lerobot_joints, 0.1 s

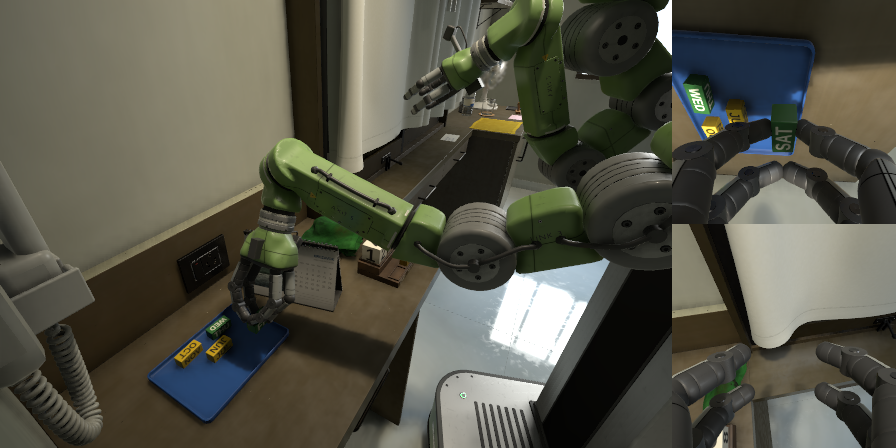R joints -8 -53 79 130 96 139 -128, 380 -279 358, 68 -39 -62, -50 -86 0, 50, tips 19 -33 146, 18 33 146, -18 33 146, -18 -33 147. L joints -13 26 20 63 102 132 120, 626 192 89, 15 46 -88, -96 29 -1, 14, tips 18 14 147, 18 -16 146, -18 -7 143, -18 6 143. Torso joints 650. Camera 413 555 505, 17 -84 -51, -98 -20 0
{"right_j1.pos": -7.8, "right_j2.pos": -53.3, "right_j3.pos": 79.3, "right_j4.pos": 130.0, "right_j5.pos": 96.4, "right_j6.pos": 138.7, "right_j7.pos": -127.7, "right_grip.pos": 40, "right_thumb_x.pos": 18.5, "right_thumb_y.pos": -33.2, "right_thumb_z.pos": 146.5, "right_index_x.pos": 18.4, "right_index_y.pos": 33.2, "right_index_z.pos": 146.5, "right_middle_x.pos": -18.4, "right_middle_y.pos": 33.3, "right_middle_z.pos": 146.5, "right_ring_x.pos": -18.4, "right_ring_y.pos": -33.3, "right_ring_z.pos": 147.0, "left_j1.pos": -13.3, "left_j2.pos": 26.0, "left_j3.pos": 20.5, "left_j4.pos": 62.7, "left_j5.pos": 102.2, "left_j6.pos": 131.9, "left_j7.pos": 119.8, "left_grip.pos": 11, "left_thumb_x.pos": 18.5, "left_thumb_y.pos": 14.4, "left_thumb_z.pos": 146.6, "left_index_x.pos": 18.4, "left_index_y.pos": -15.7, "left_index_z.pos": 146.1, "left_middle_x.pos": -18.4, "left_middle_y.pos": -7.4, "left_middle_z.pos": 143.1, "left_ring_x.pos": -18.4, "left_ring_y.pos": 6.3, "left_ring_z.pos": 142.9, "t1.pos": 649.8}

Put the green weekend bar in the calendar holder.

{"right_j1.pos": -7.8, "right_j2.pos": -53.2, "right_j3.pos": 79.3, "right_j4.pos": 130.0, "right_j5.pos": 96.5, "right_j6.pos": 138.7, "right_j7.pos": -127.7, "right_grip.pos": 40, "right_thumb_x.pos": 18.5, "right_thumb_y.pos": -34.0, "right_thumb_z.pos": 146.6, "right_index_x.pos": 18.4, "right_index_y.pos": 33.1, "right_index_z.pos": 146.5, "right_middle_x.pos": -18.4, "right_middle_y.pos": 33.3, "right_middle_z.pos": 146.1, "right_ring_x.pos": -18.4, "right_ring_y.pos": -33.2, "right_ring_z.pos": 147.0, "left_j1.pos": -15.5, "left_j2.pos": 15.0, "left_j3.pos": 34.1, "left_j4.pos": 69.2, "left_j5.pos": 91.4, "left_j6.pos": 147.0, "left_j7.pos": 103.4, "left_grip.pos": 0, "left_thumb_x.pos": 18.5, "left_thumb_y.pos": 8.9, "left_thumb_z.pos": 144.6, "left_index_x.pos": 18.4, "left_index_y.pos": -7.7, "left_index_z.pos": 143.6, "left_middle_x.pos": -18.4, "left_middle_y.pos": -10.0, "left_middle_z.pos": 144.1, "left_ring_x.pos": -18.4, "left_ring_y.pos": 8.9, "left_ring_z.pos": 143.9, "t1.pos": 649.9}
